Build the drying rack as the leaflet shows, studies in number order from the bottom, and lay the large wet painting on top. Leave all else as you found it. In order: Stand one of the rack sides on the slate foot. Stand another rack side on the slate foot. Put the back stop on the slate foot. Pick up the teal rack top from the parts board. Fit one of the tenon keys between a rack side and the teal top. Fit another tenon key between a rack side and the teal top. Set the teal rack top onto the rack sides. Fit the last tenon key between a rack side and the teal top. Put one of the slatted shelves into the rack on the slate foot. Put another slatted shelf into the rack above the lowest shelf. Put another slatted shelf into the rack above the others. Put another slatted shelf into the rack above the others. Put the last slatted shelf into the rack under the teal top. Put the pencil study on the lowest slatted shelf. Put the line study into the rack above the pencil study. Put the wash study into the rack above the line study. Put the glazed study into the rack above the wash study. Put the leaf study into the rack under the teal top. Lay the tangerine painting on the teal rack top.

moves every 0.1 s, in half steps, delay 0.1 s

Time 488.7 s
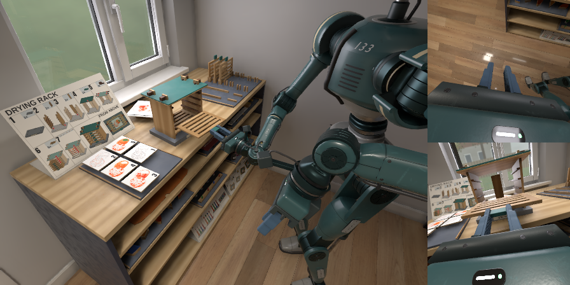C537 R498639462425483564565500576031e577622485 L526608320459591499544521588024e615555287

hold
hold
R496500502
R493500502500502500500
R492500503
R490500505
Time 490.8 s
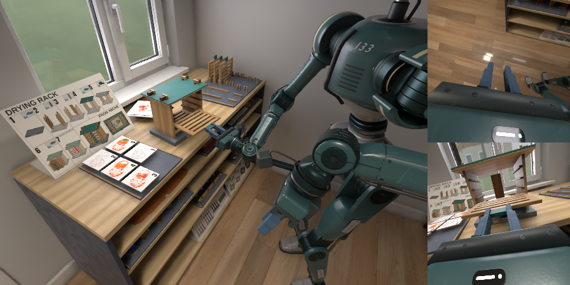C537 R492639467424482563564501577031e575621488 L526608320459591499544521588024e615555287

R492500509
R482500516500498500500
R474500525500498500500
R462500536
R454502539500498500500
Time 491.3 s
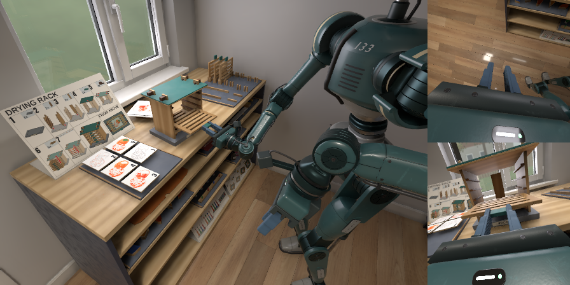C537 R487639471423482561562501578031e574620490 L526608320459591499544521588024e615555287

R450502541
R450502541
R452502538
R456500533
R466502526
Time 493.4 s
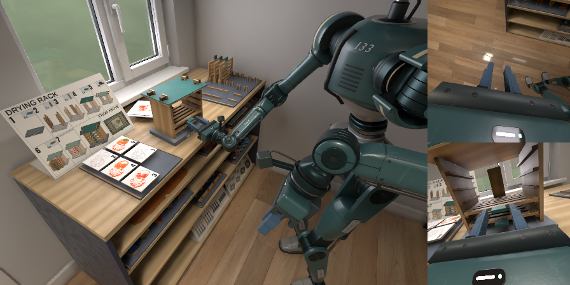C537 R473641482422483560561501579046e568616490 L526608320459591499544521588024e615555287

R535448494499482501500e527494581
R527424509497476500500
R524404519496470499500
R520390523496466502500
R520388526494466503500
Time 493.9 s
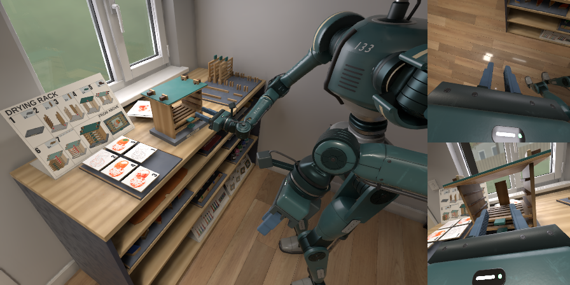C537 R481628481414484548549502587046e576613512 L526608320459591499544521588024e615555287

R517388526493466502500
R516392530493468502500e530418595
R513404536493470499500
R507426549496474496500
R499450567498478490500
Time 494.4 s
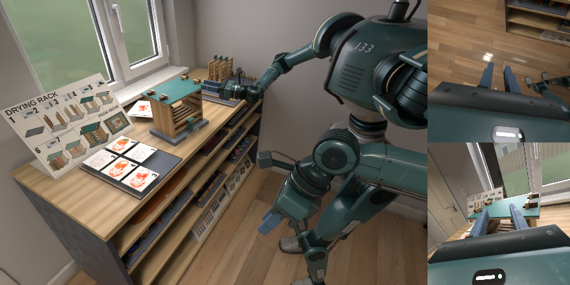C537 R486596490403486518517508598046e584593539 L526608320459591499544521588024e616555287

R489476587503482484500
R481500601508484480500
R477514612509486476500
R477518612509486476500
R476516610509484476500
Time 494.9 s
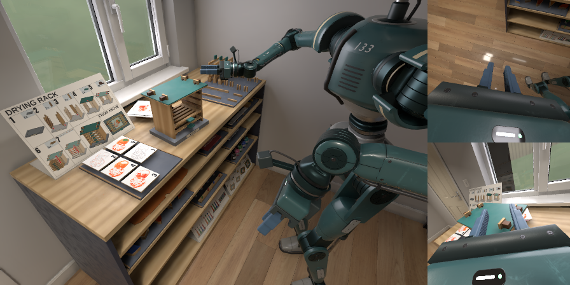C537 R483591514400501501501504600046e598570553 L526608320459591499544521588024e616555287

R477518612509484476500
R481516601508484480500
R487516580505488483500
R491516567503492481500
R495514568502494480500
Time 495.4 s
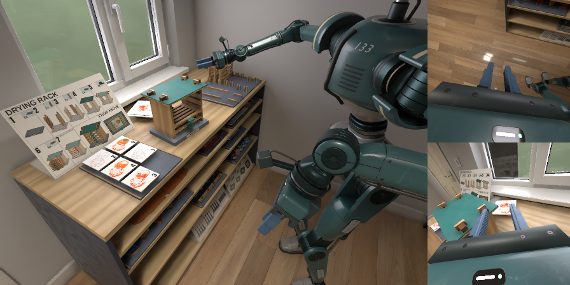C537 R477595541403521488488498599046e602563555 L526608320459591499544521588024e616555287

R504518579499500475500e493502499
R516522587494510465500e494488500
R530526584491520457500
R541526580489528452500
R546526577491530451500
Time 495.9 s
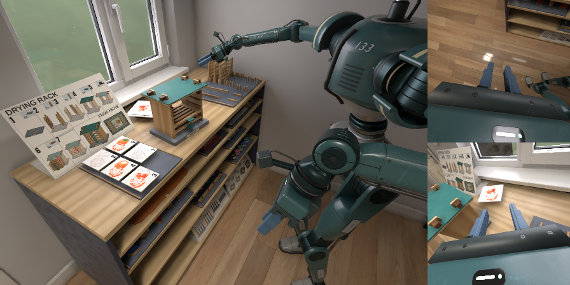C537 R479600561412547491492504600046e601562555 L526608320459591499544521588024e615555287

R548526576493530448500
R547526570493528448500
R547522564496526451500
R542520557498522455500
R538516548498516460500
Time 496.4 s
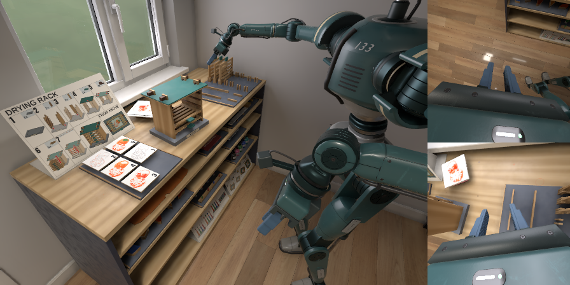C537 R492607581442581507522508597046e595563554 L526608320459591499544521588024e615555287

R529512534500512470500
R518508525502508477500
R512506516501504484500
R508504510501502490500
hold
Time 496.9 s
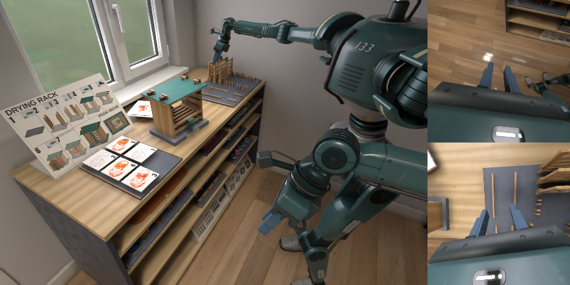C537 R499610590465593511533501594046e585564550 L526608320459591499544521588024e615555287

hold
hold
B501498498
B504492494
B508485488
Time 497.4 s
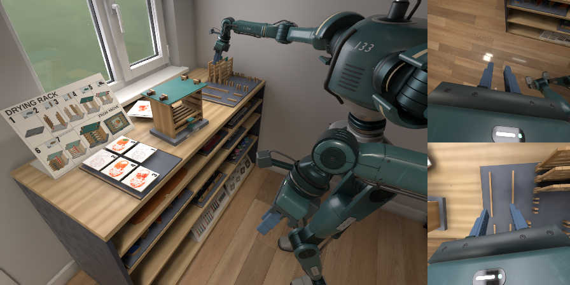C537 R500610591468594512534500594046e584564550 L526608320459591499544521587024e615555287

B511478483
B513473479
B515469476
B517467474
B517466473
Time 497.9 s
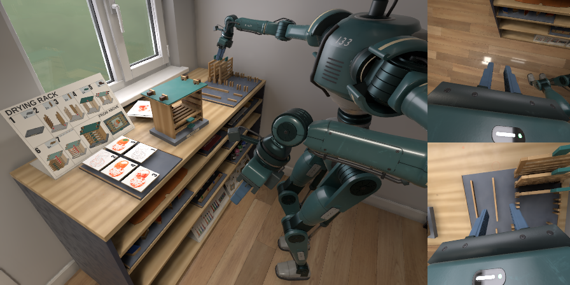C537 R506610614469594514541500591046e587564565 L512608342459591502550521584024e600555300

B517466473
B516468475
B514472478
B511477482
B509482486
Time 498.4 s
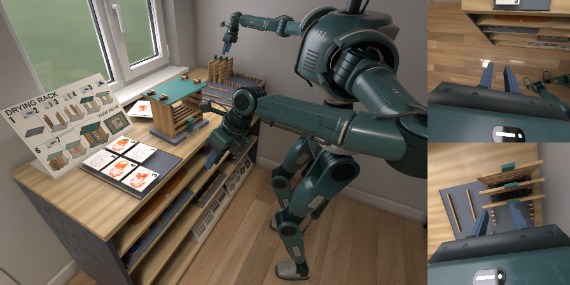C537 R516610642470594517549500587046e592564585 L496608370459591506558521579024e580555320

B506489491
hold
hold
hold
hold
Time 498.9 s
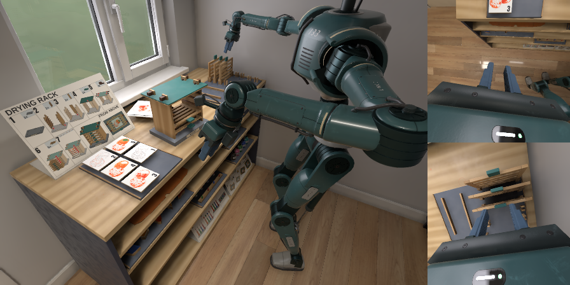C537 R519610648471594518551500586046e594564591 L493608376459591507559521578024e575555327

hold
hold
hold
R500506500
R499514501
R497524503
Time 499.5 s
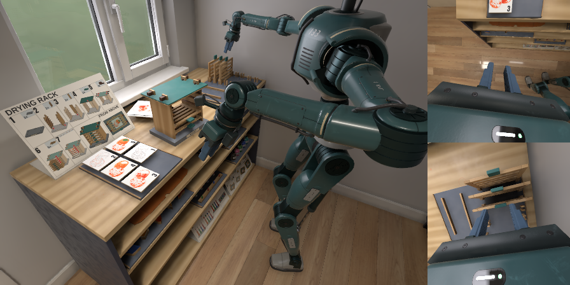C537 R519611648471594518551500586046e594564591 L493608376459591507559521578024e575555327

R499530504500500503500
R499538504
R500540506
R499536501
R499528501
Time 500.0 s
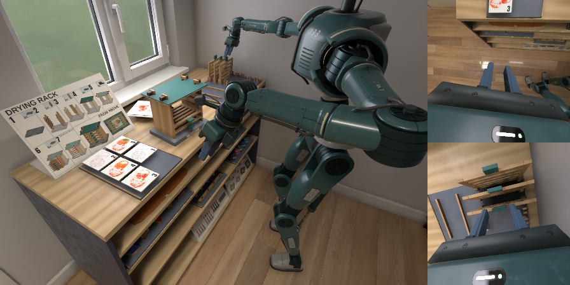C537 R519619649469594518551500586046e593567591 L493608376459591507559521578024e575555327

R500520500
R500512500
hold
hold
hold
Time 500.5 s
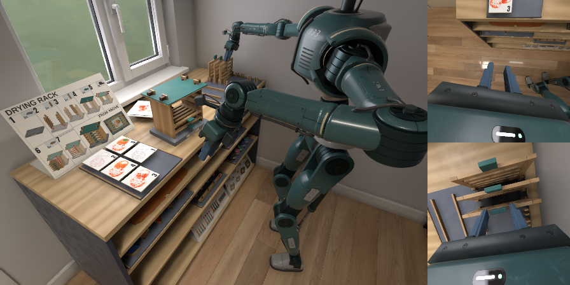C537 R518624649469594518551500586046e592569590 L493608376459591507559521578024e575555327

R500500500500500500460
R500500500500500500460
R500500500500500500460
R500500500500500500467
hold
hold
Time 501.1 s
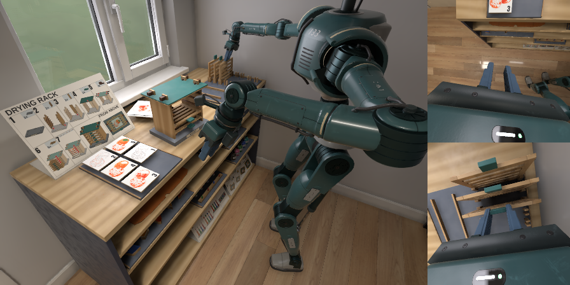C537 R519624649469594518551500586031e592569590 L493608377459591507559521578024e575555327

R500496500
R500492500
R501480501
R501466501
R506454500
R513446495
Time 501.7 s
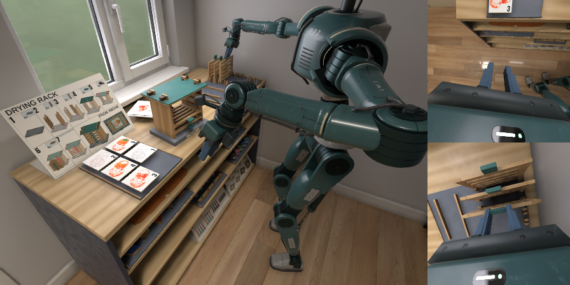C537 R519619649470594518551500586031e592567590 L493608377459591507559521578024e575555327

R525448493
R538452494
R539464492
R539476492
R531486493
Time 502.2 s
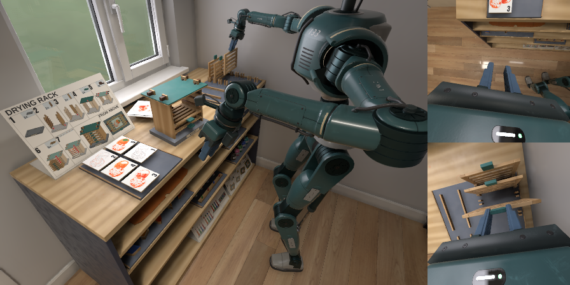C537 R527607647469594518551500586031e603562593 L493608377459591507559521578024e575555327

R522492496
R511496499
R504498498
hold
hold
hold
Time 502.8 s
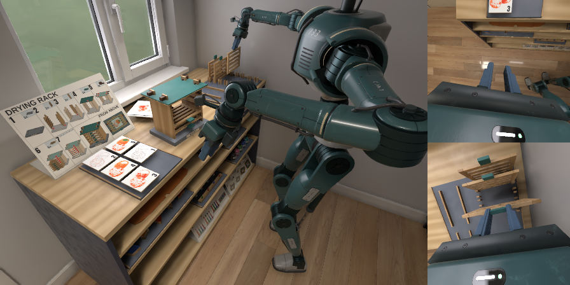C537 R531605647469594518551500586031e609559593 L493608377459591507559521578024e575555327

B498502504
B493508515
B487515530
B480522544
B475527555
B471530561
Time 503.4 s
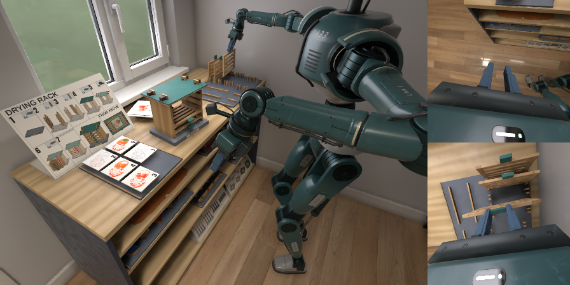C537 R520606634468594515544501590031e602559586 L504608361459591503553521582024e589555318

B471530563
B472528560
B476524552
B481520541
B488513527
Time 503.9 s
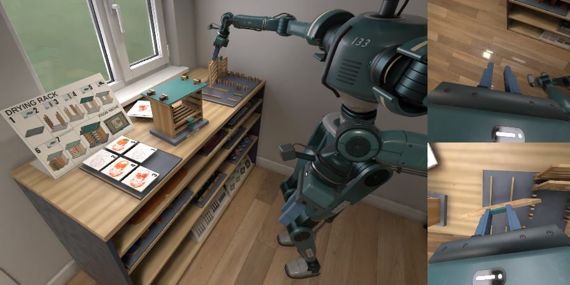C537 R497605592466594508523500597031e587559564 L541608323459591495534521592024e633555300

hold
hold
hold
hold
hold
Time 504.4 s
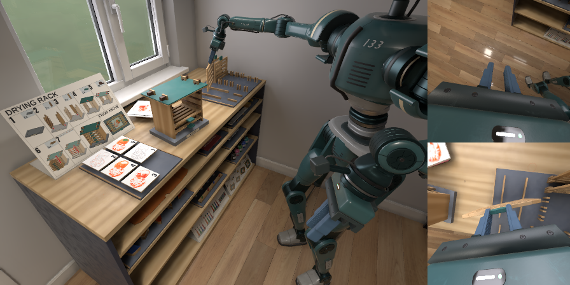C537 R493606583465594506519501598031e584559559 L549608316459591492529521593024e643555297

hold
hold
hold
hold
R509496490
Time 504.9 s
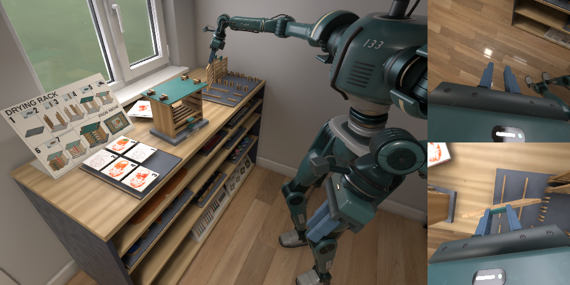C537 R493605583465594506519500598031e584559559 L549608316459591492529521593024e643555297

R520494478
R538490461
R551486444
R566484427
R575482417
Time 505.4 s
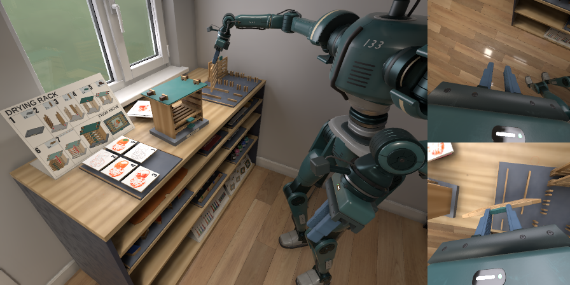C537 R500603575465593507519500598031e594553562 L549608316459591492529521593024e643555297

R578482411496500499500
R569484409492500503500
R548494408483502509500
R527500405474502514500e541486497
R502508402464504522500
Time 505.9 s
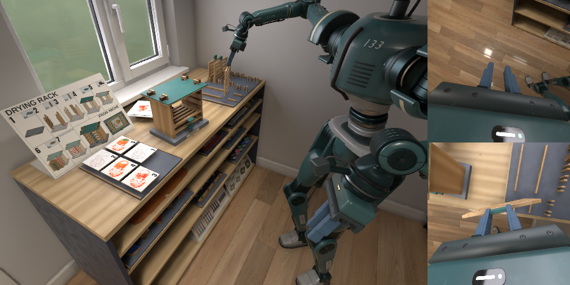C537 R518600552461592502519506598031e612538563 L549608316459591492529521593024e643555297

R485514397456504528500
R477518398451504531500
R474516398451502534500
R472514399451502534500
R474512406453502531500
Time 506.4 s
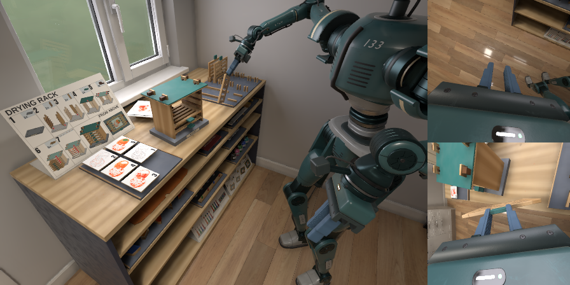C537 R515603525440574469515548587031e616539563 L549608316459591492529521593024e643555297

R481508432469502523500
R487504461484502515500
R493502472491502510500
R494500468491500510500e474490498 Le499500499
R494502468491502510500e466478496 Le499500499
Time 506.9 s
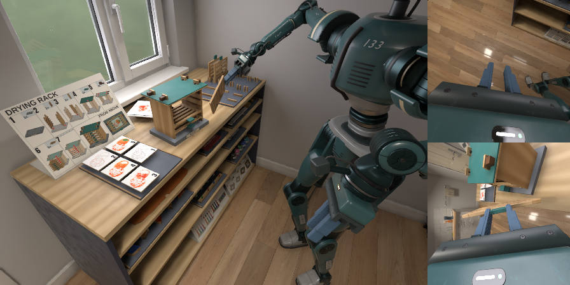C537 R510605508428551454505570571031e610543563 L549608316459591492529521593024e643555297

R493504472492504509500e466484496
R493504472492504509500e472500499
R491498465494506513500
R492498458499508516500
R492502455502512515500
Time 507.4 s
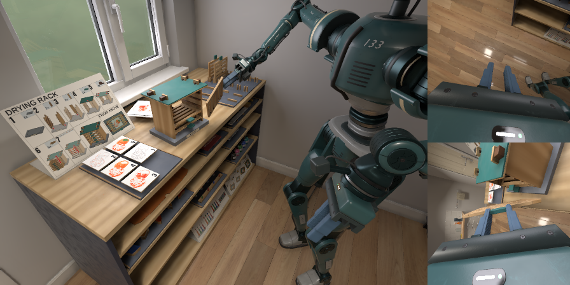C537 R509606501423542452500576566031e602541563 L549608316459591492529521593024e643554297

R491500451504514517500
R490496442510520522500
R490496434517526523500
R491496427521530524500
R491492421523532529500
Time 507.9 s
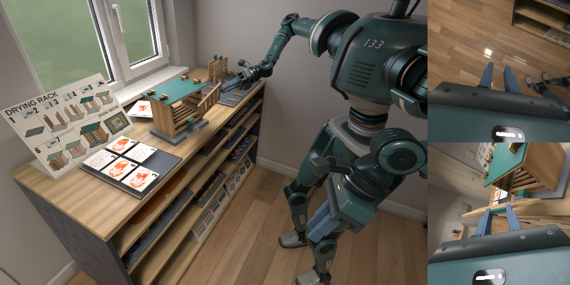C537 R506606486409528470498571571031e592561562 L549608316459591492529521593024e643555297

R491490421521534530500
R492490417519536533500
R493490415520536534500e451636358
R492502425526536531500e458598362
R490518442532538527500e469568377
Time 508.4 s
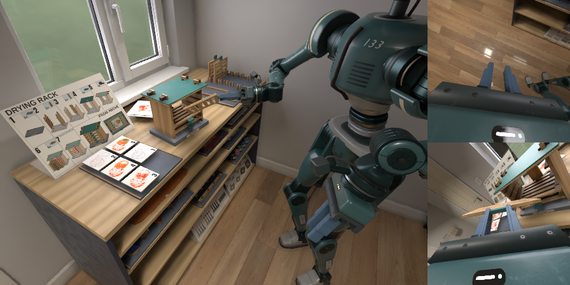C537 R504604465400503506507556583031e579606534 L549608316459591492529521593024e643555297

R489540468541538518500
R488558489546540509500
R486568506548542503500
R487572515545544501500
R488566519538542500500e515526424
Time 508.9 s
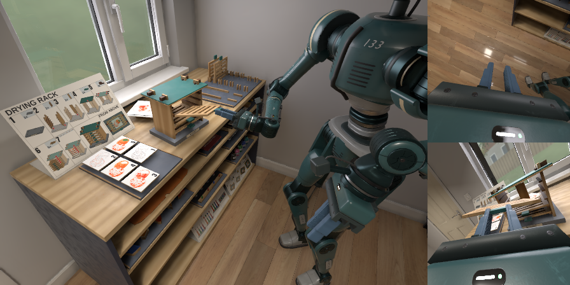C537 R501615457410480538533524591031e574618507 L549608316459591492529521593024e643555297

R491556516530538500500e526528421
R495546512521530500500e521520430
R495534509514524499500e507508444
R496522507508516500500e501502460
R499512504504510501500e502502474
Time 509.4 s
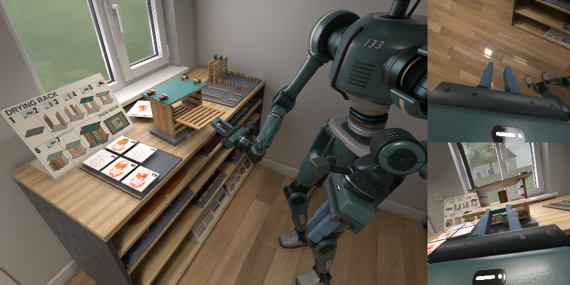C537 R499629461425468558560503580031e578623488 L549608316459591492529521593024e643555297

R500506503
R500502500
R499500501501500501500
hold
hold
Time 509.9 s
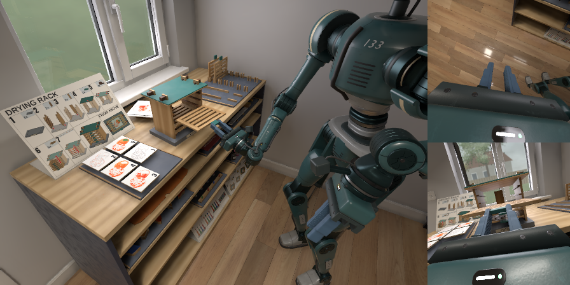C537 R498632462429466562565501576031e578624485 L549608316459591492529521593024e643555297

hold
R497498500
R494498500
R490498502
R490498505501502501500
R490498505
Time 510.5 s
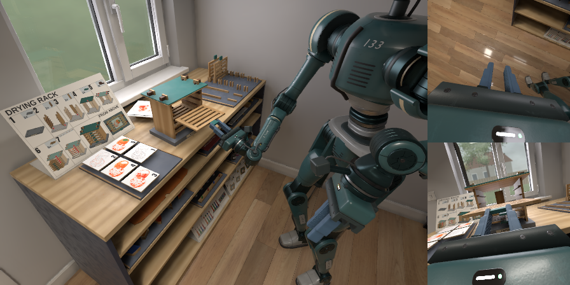C537 R497631462429465562565501576031e577623485 L549608316459591492529521593024e643555297

R490500505
R489500503
R489498503
R490498505
R492500506
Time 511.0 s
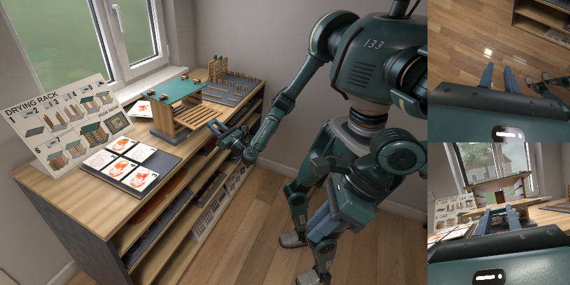C537 R495631463430465562566501575031e576623484 L549608316459591492529521593024e643555297

R493500507500498500500
R495500509500496500500
R498500511500496500500
R499500510500496500500
hold
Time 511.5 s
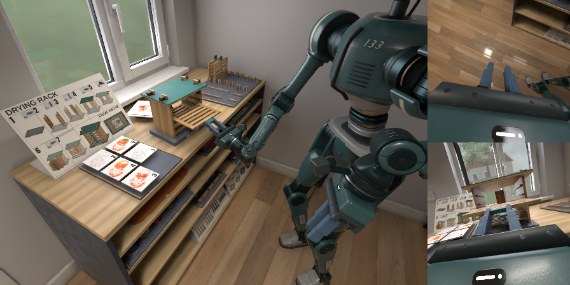C537 R493631465429465561565501576031e575622486 L549608316459591492529521593024e643555297

hold
hold
R496500504
R492500512501498501500
R483500519
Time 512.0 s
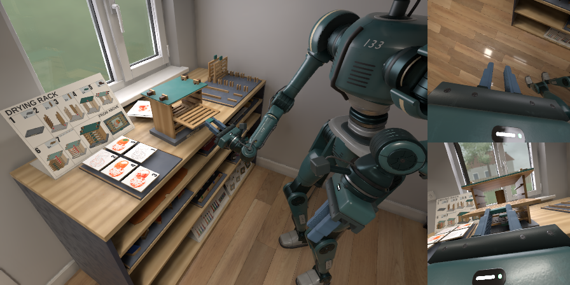C537 R492631466428465560564501577031e576623487 L549608316459591492529521593024e643555297

R474502525500496500500
R463502534
R455502540
R450502541
R448500539
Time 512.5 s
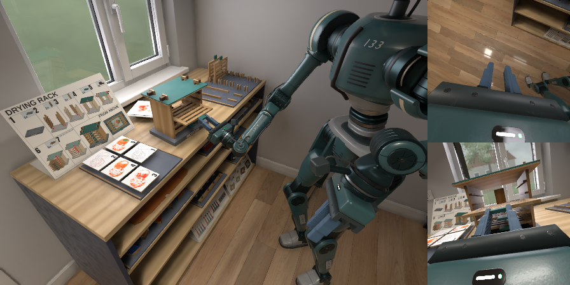C537 R483632475427465558562501578031e573621491 L549608316459591492529521593024e643555297

R451502539
R458502535
R467502527
R474502520
R482500514
